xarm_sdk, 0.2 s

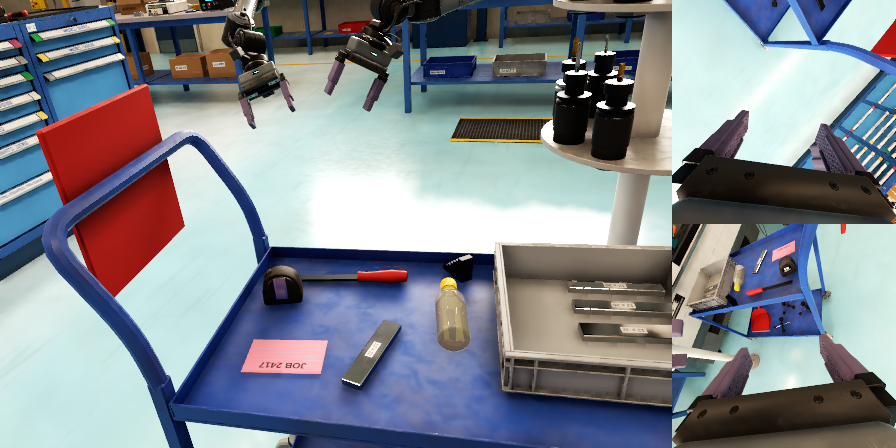R 349 -61 901, 36 65 -68, 67 -68 -30, 94. L 253 108 934, 43 -28 -86, 76 -41 51, 94. Base. Camera 1123 892 1223, -63 -63 -46, -67 74 -10
right.set_servo_cartesian([349.1, -61.3, 901.4, -156.0, -42.3, 27.6])
right.set_gripper_position(850)
left.set_servo_cartesian([252.9, 108.4, 934.3, 149.2, 2.1, 60.2])
left.set_gripper_position(850)
base.move(0.0, 0.0, 0.0)

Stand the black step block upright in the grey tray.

right.set_servo_cartesian([349.0, -61.1, 901.5, -156.0, -42.3, 27.6])
left.set_servo_cartesian([266.8, 143.9, 928.5, 152.2, 6.8, 72.0])
left.set_gripper_position(506)
base.move(0.0, 0.1, 0.0)
